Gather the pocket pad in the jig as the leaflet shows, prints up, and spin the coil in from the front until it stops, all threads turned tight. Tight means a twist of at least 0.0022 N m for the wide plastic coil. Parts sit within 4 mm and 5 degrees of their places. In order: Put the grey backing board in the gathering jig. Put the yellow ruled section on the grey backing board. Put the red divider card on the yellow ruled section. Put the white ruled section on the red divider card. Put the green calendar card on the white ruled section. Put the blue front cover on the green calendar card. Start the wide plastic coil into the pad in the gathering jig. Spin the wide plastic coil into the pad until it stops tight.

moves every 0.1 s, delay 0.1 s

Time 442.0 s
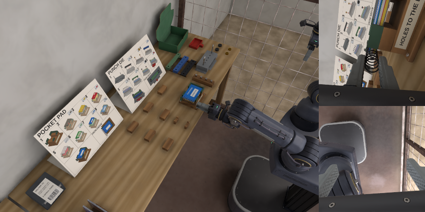C550 R698712524500600500549500587110e765674490 L556781492413500549501600502021e591714426

L501499499449500530500
L501499499449500530500e531486533
L501500499449500530500
L500500499449500529500
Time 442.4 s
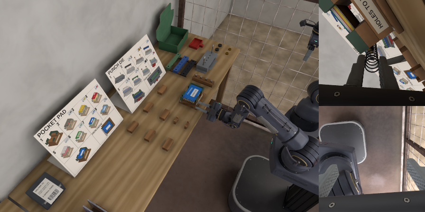C550 R698712524500600500549500587110e765675490 L556781492413500549464568436021e602706439

L500499499448500530500
L501499499448500530500
L501500499448500530500
L501500499448500530500
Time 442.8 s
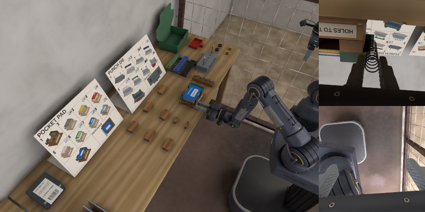C550 R698712524500600500549500587110e765675490 L556781492413500549452488413021e616704451

L501500499448500530500
L501500500449500530500
L501500500449500530500
L501500499448500530500
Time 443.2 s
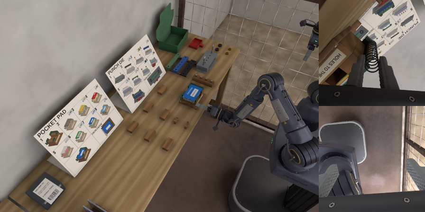C550 R698712524500600500549500587110e765675490 L555781492413500549469423444021e631706462

L501500499448500529500
L501501499448500529500
L500501499448500530500
L500501499449500530500
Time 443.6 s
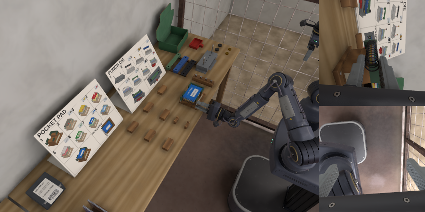C550 R698712525500600500549500587110e765674490 L555781492413500549514404525022e648715471

L500501499449500529500
L500500498449500529500
L500499498460500524500
L500500498480500512500
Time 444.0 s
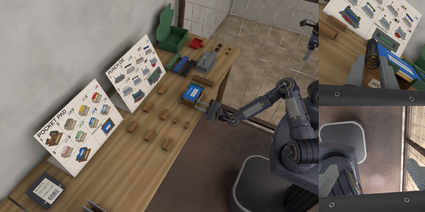C550 R698712525500600500549500587110e765674490 L555781493413500549545458579022e664730476

hold
hold
L500499499500499500518
hold
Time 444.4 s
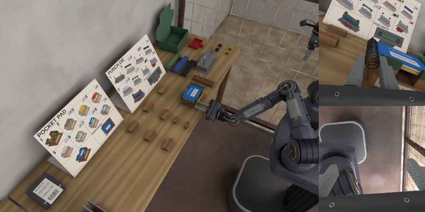C550 R698712524500600500549500587110e765674490 L555781492413500549547470583021e668735476

hold
hold
hold
hold
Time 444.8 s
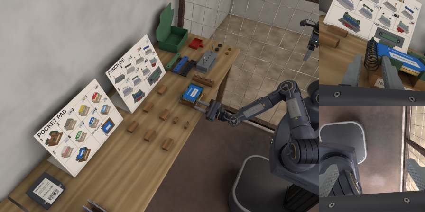C550 R698712524500600500549500587110e765674490 L555781492413500549546470583038e668735476

L502500498
L508500494
L517499489
L529499482
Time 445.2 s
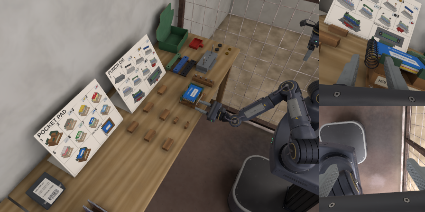C550 R698712525500600500549500587110e765674490 L557781491413500549546470583040e669735476

L538499478e526493495
L534499479e518485496
L523499485e510487497
L511500492
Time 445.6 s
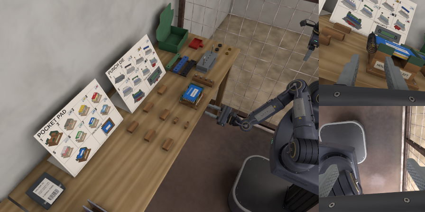C550 R698712524500600500549500587110e765675490 L570781484413500549546470583040e678732475

L504501497
hold
hold
hold
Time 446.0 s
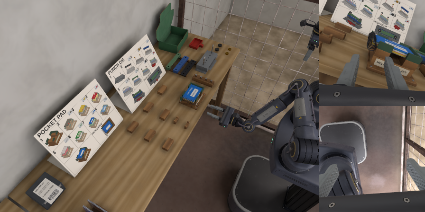C550 R698712524500600500549500587110e765675490 L573781483413500549546470583040e680730475

hold
hold
hold
hold
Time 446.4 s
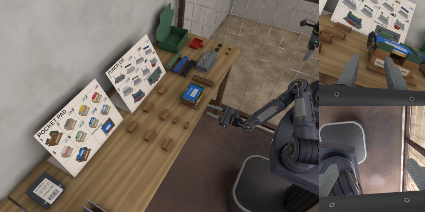C550 R698712524500600500549500587110e765675490 L573781483413500549546470583040e680730475

hold
hold
hold
hold
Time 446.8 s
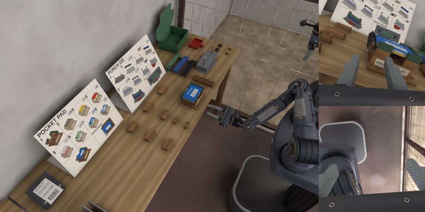C550 R698712524500600500549500587110e765675490 L573781483413500549546470583040e680730475

hold
hold
hold
hold
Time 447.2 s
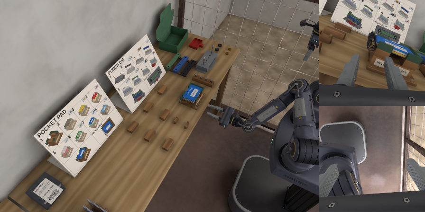C550 R698712524500600500549500587110e765675490 L573781483413500549546470583040e680730475

done
